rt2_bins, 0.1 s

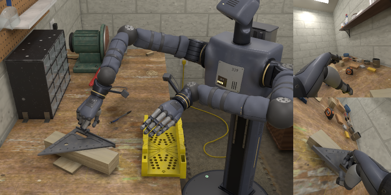R 694 -286 93, 6 -16 -99, 96 29 1, 12, tips 18 28 107, 18 66 108, 7 44 74, -10 40 66, -21 39 60. L 652 -10 221, 72 -27 -64, -67 -48 -56, 96, tips 15 10 124, 21 -104 125, 4 -104 126, -13 -104 122, -28 -103 103. Camera 1267 602 842, -61 -61 -50, -71 71 0

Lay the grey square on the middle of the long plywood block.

0 121 128 139 128 124 128 222 128 128 128 128 128 128 128 128 128 128 128 128 128 128 128 128 128 128 128 128 128 0 128 128 128 128 128 128 128 128 128 128 128 128 128 128 128
